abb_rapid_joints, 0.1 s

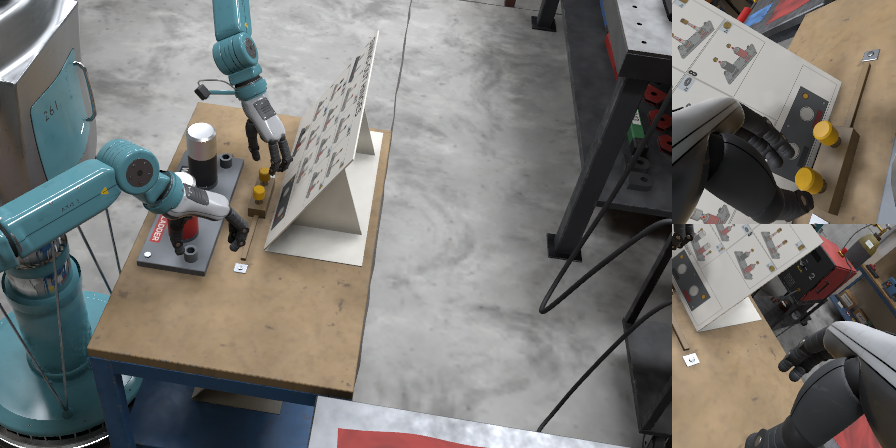R joints 94 70 -83 122 73 -62 32, 472 -253 194, 0 0 -100, 91 42 0, 70, tips 15 4 124, 21 89 126, 4 89 126. L joints 105 36 -119 110 55 -40 58, 498 93 82, 0 0 -100, -81 58 0, 38, tips 15 -21 125, 21 -73 126, 4 -73 125. Torso joints 327. Base. Camera 729 -1095 1123, -4 71 -71, 99 14 8
T_ROB_R: MoveAbsJ [93.8,69.6,-82.6,122.2,73.2,-62.2,31.7], vmax, fine, tool0;
T_ROB_R: g_MoveTo 69.7;
T_ROB_R: Set_thumb [15.1,4.3,124.4];
T_ROB_R: Set_index [21.0,89.2,125.8];
T_ROB_R: Set_middle [3.8,88.8,125.6];
T_ROB_L: MoveAbsJ [105.1,36.3,-118.6,109.9,54.7,-39.6,58.1], vmax, fine, tool0;
T_ROB_L: g_MoveTo 37.7;
T_ROB_L: Set_thumb [15.0,-20.5,124.6];
T_ROB_L: Set_index [20.9,-73.1,125.8];
T_ROB_L: Set_middle [3.5,-73.3,125.4];
Set_torso [327.4];
Set_base [0.0,0.0,0.0];

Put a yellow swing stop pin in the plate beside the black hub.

T_ROB_R: Set_thumb [14.8,3.9,124.5];
T_ROB_R: Set_index [21.0,89.4,125.8];
T_ROB_R: Set_middle [3.8,88.6,125.6];
T_ROB_L: MoveAbsJ [102.2,35.8,-118.3,109.2,51.1,-39.4,59.7], vmax, fine, tool0;
T_ROB_L: g_MoveTo 38.4;
T_ROB_L: Set_thumb [14.7,-20.6,124.6];
T_ROB_L: Set_index [20.8,-72.6,125.8];
T_ROB_L: Set_middle [3.6,-73.4,125.3];
Set_base [0.1,-0.1,0.0];
